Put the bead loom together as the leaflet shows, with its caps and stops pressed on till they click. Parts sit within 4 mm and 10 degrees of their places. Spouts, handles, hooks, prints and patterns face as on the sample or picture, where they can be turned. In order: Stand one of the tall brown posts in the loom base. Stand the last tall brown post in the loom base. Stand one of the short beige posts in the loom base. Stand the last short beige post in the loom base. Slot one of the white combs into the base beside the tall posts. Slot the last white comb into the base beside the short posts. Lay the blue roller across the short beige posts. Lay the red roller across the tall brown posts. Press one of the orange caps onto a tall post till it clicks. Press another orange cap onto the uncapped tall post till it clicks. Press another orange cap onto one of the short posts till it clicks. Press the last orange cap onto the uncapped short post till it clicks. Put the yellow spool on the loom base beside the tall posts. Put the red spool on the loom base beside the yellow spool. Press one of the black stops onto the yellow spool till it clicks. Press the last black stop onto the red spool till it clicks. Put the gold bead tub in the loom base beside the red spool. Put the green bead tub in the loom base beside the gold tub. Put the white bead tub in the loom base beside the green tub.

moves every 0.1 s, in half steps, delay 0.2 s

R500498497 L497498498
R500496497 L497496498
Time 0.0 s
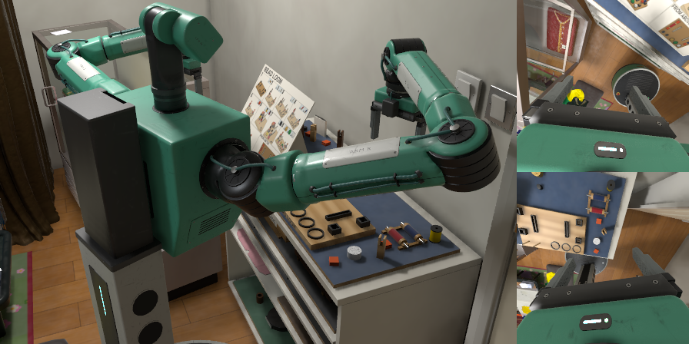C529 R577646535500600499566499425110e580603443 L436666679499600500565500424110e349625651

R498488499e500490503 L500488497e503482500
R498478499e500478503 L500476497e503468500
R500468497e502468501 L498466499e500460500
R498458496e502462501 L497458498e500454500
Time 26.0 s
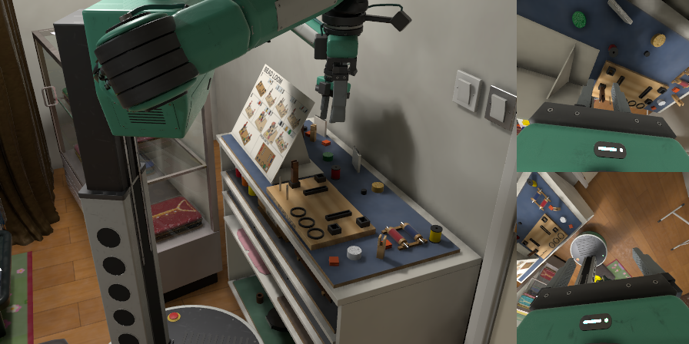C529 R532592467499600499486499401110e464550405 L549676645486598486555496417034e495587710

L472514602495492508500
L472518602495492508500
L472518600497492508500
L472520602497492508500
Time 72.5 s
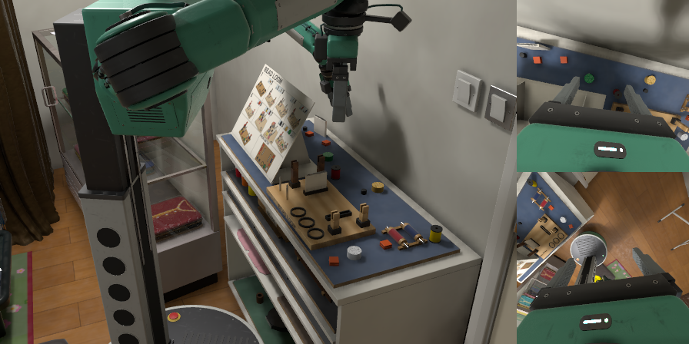C529 R532592467499600499486499401110e464549405 L564676665526596512540500408086e487585713

L486516603496490504500
L482522603498492504500e457508508
L480526601500492504500e467508507
L478530600500494504500e474504501
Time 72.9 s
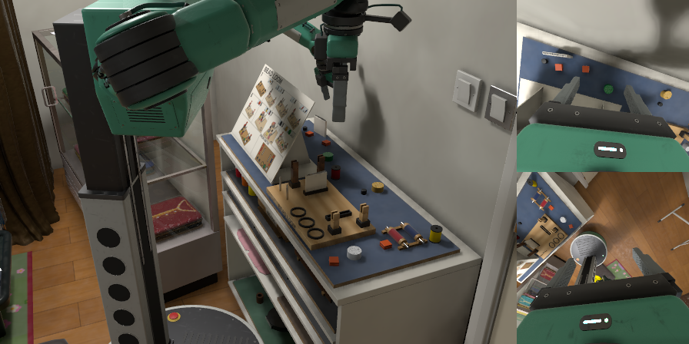C529 R532592467499600499486499401110e464549405 L562679685523597511547499412086e473586717

L478534596500496504500
L479542592500496504500
L480552582
L483554567500500502500
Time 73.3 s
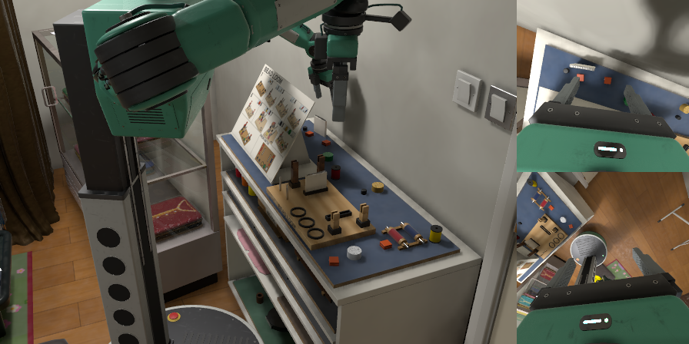C529 R532592467499600499486499401110e464550405 L557687710519597511551499414086e467587718

L488548539502500502500
L494540518
L495530506
L498518498500500500500
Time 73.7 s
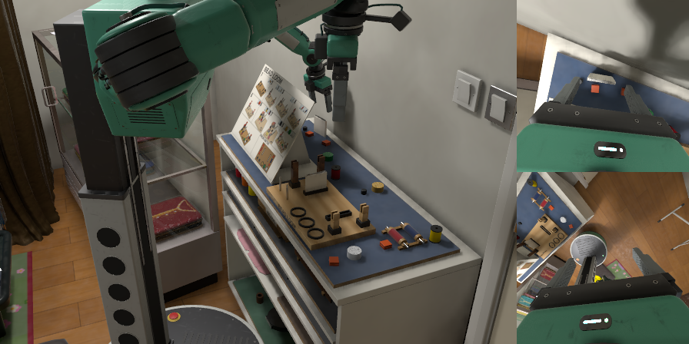C529 R532592468499600499486499401110e464550405 L555700723517598511552500414086e471587717

L498508498
L498502498
hold
hold
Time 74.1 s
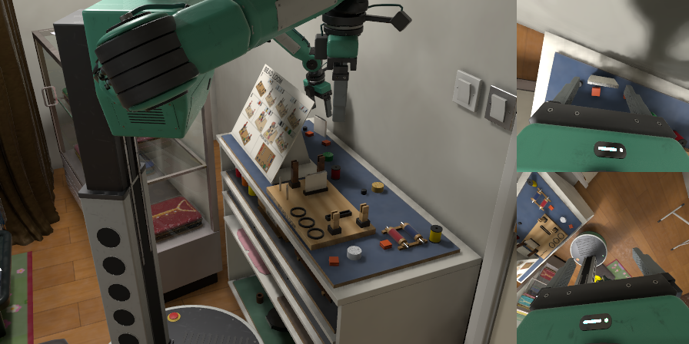C529 R532592467499600499486499401110e464550405 L554704723517598511552500414086e474588717

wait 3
L498496496
hold
hold
L496510498
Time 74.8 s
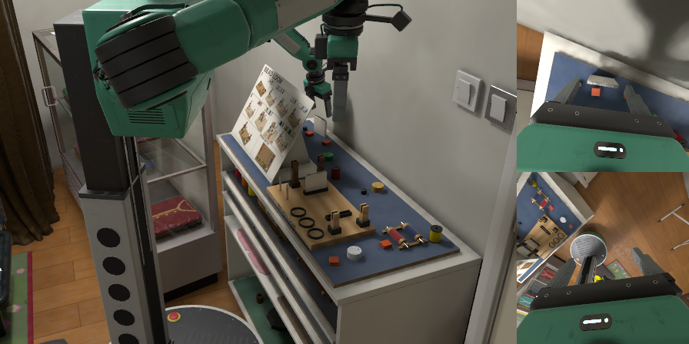C529 R532592467499600499486499401110e464550405 L555704723517598511552500414086e475588717

L496524496
L498534496
L498538498
L500534496
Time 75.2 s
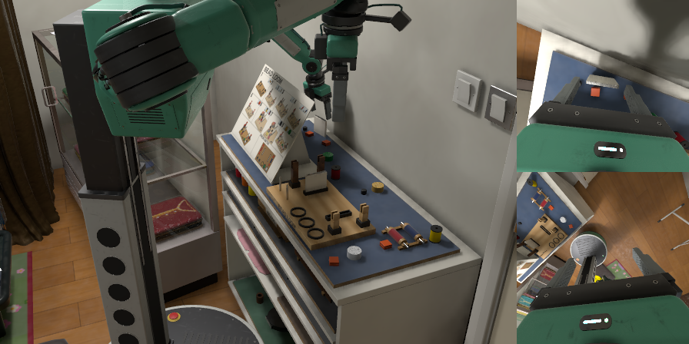C529 R532592467499600499486499401110e464550405 L554707722517598511552500414086e477588716

L498526498
L496512498
hold
L498496500
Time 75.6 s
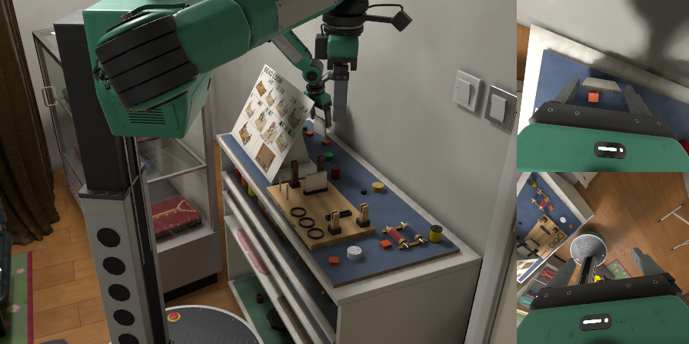C529 R532592467499600499486499401110e464550405 L555714722517598511552500414086e483591714

L498496500500500498474
hold
hold
hold
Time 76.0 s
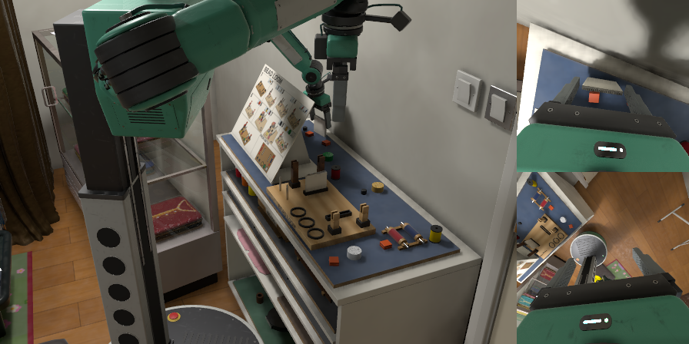C529 R532592467499600499486499401110e464550405 L554715722518598511552500415083e483591714

hold
hold
L500482496
L503466490500504502500
L507450473500512504500
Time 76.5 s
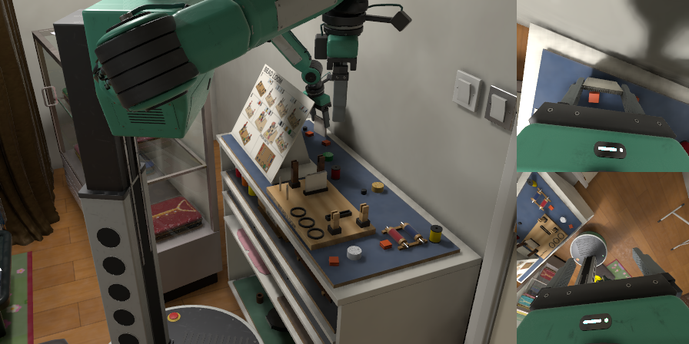C529 R532592467499600499486499401110e464550405 L554715722518598511552500414069e482591714

L515438453500520504500
L521432434497526506500
L522432420497530506500
L519436409497534506500
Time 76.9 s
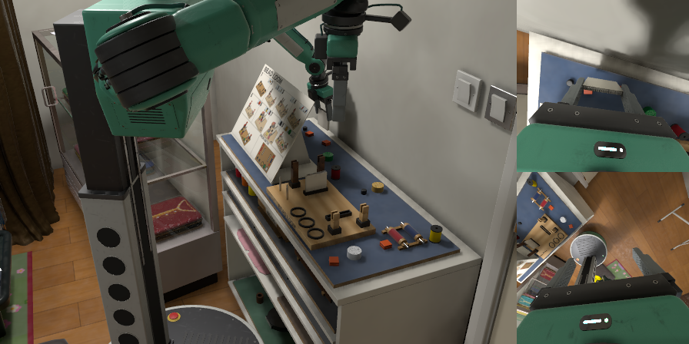C529 R532592468499600499486499401110e464550405 L557705716517598509544501410069e478589716

L516442403497536506500
L510450400500536504500
L504458396500536502500
L501466394500536502500
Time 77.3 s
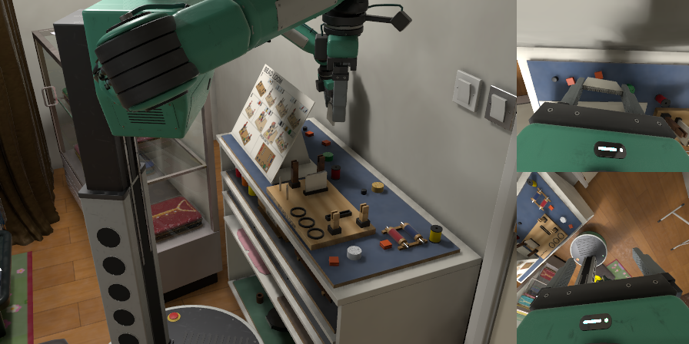C529 R532592467499600499486499401110e464550405 L562690695514599503517501401069e477587716

L497474391498534502500
L495480391498534502500
L493484391500534500500
L491488391500534500500e552500483
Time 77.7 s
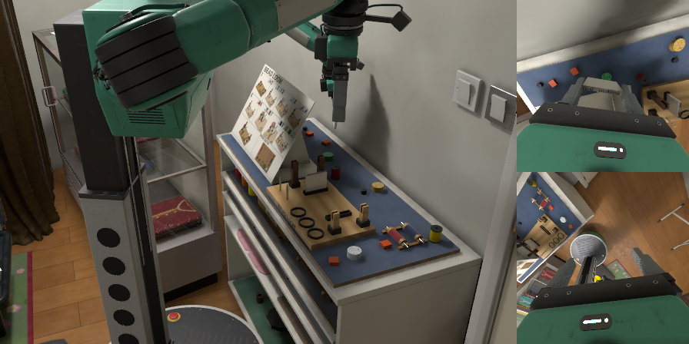C529 R532592467499600499486499401110e464550405 L561683671513599499489501401069e481587715

L489492388498534500500e560496478
L491494389498534500500e565502472
L491498389498534500500e570506467
L491502391498534500500
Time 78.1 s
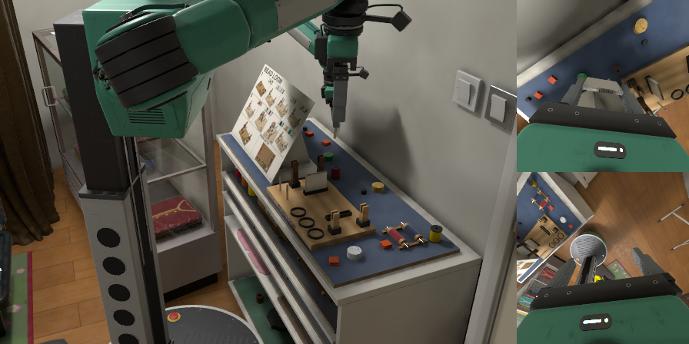C529 R532592467499600499486499401110e464550405 L560681647512599496464500407069e492587711

L491506391498534500500
L489510388498534500500
L489512390496534498500e578514439
L489516392496536498500e574512439
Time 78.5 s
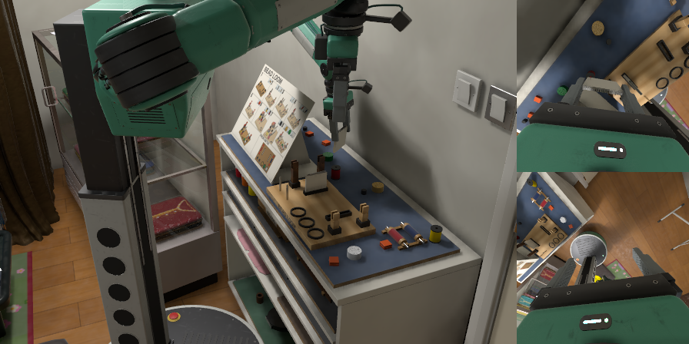C529 R532592467499600499486499401110e464550405 L558682622510599492441500420069e508589703

L486518394496534498500e573518429
L484524394496534498500
L484528394496534498500
L484532398496532496500
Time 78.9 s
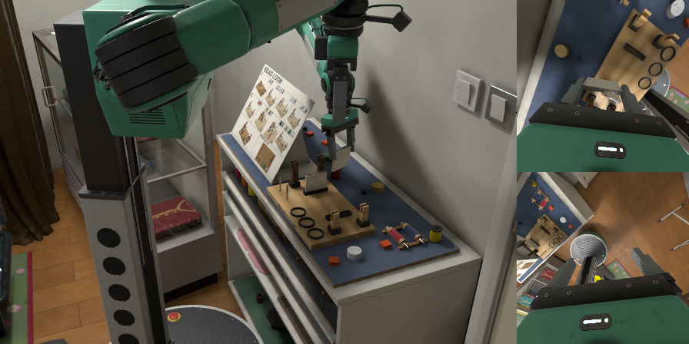C529 R532592467499600499486499401110e464550405 L556686601509599488423499436069e524593689

L483536404496530496500e550532423
L484536422496526498500e539528430
L489532445496518498500e525522450
L493530473496510498500
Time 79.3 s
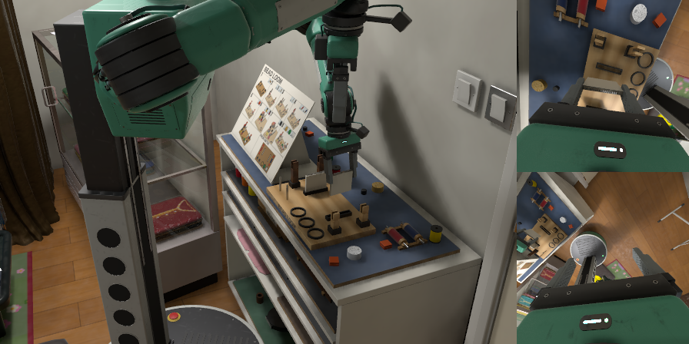C529 R532592467499600499486499401110e464550405 L552695576507598483409500459069e537600672

L495526491
L498524500
L500522502
L498514502
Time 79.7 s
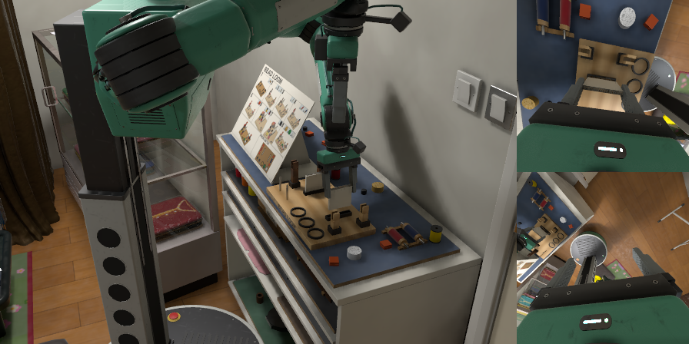C529 R532592467499600499486499401110e464550405 L551701570507598480406500465069e540605664

L498504502
hold
hold
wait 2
L498500504
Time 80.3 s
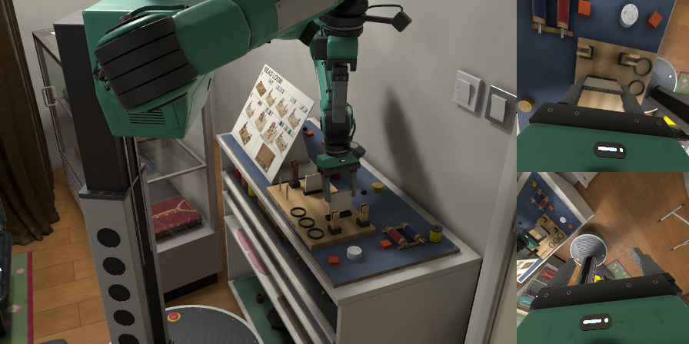C529 R532592467499600499486499401110e464550405 L551704570507598480406500465069e540607664

hold
L498498504
hold
hold
hold
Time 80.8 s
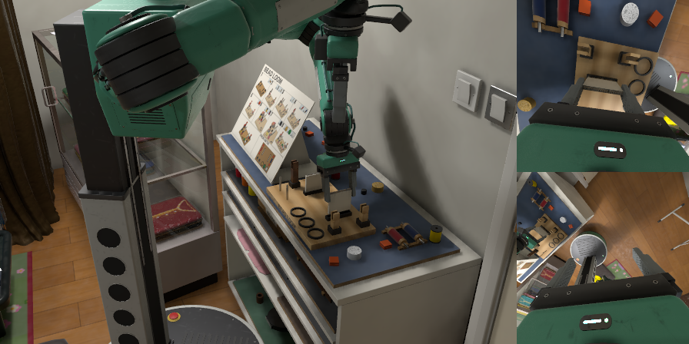C529 R532592467499600499486499401110e464550405 L551704571507598480406500465069e540607664

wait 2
L498500500
L498504500500500498500
L498508502
L498508502
L498508502
L498510502
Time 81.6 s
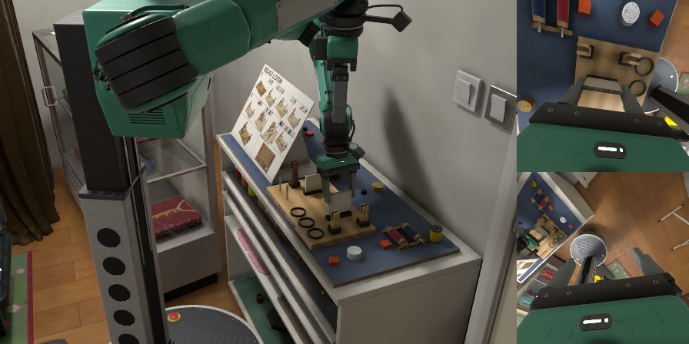C529 R532592467499600499486499401110e464550405 L551705571508598480406501465069e540608664

L498510502
L498510502
L498510502
L498508502
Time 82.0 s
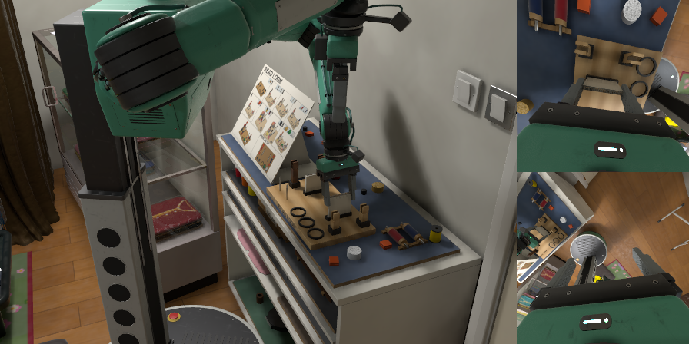C529 R532592467499600499486499401110e464550405 L551708571508598480406500465069e540609663

L498506500
hold
hold
hold
